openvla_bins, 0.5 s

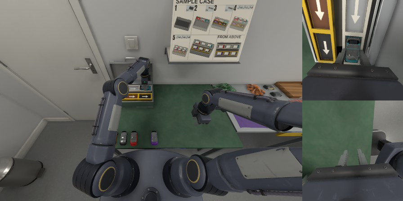R 262 122 599, 0 61 79, 0 79 -61, 30. L -49 -117 855, 0 61 79, 0 -79 61, 42. Base. Head 0 52. Camera 705, 0 -61 -79

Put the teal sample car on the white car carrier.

128 128 128 128 128 128 70 128 128 128 128 128 128 125 128 128 128 128 128
